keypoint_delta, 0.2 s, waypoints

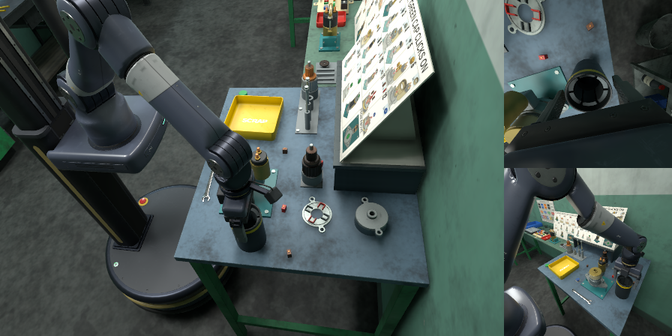R -114 696 432, -1 100 -1, -17 -1 -99, 91. Base. Camera 793, -11 76 64, 99 14 0

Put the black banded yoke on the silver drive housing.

R500501500496499479504500522 B500500500
